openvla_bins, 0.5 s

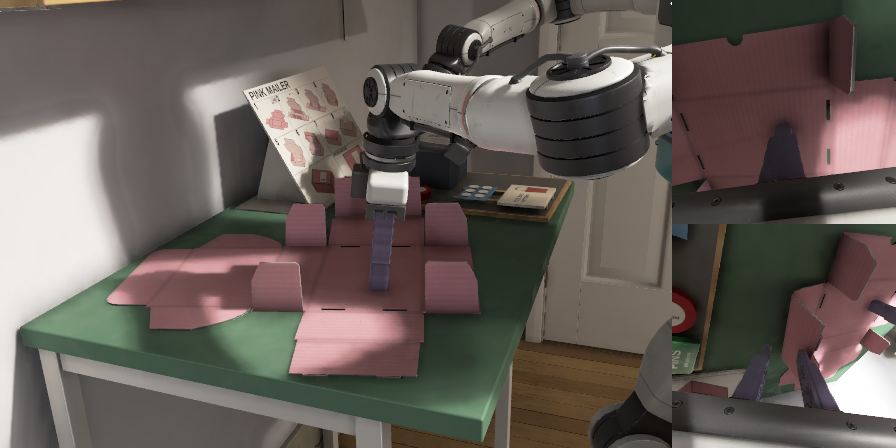R 78 -76 1161, -50 87 -4, -14 -13 -98, 38. L 57 75 936, -5 90 43, -9 43 -90, 0. Camera 1200, -5 -94 -33

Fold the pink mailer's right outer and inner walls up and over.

125 139 93 77 137 164 107 128 128 128 128 128 128 1
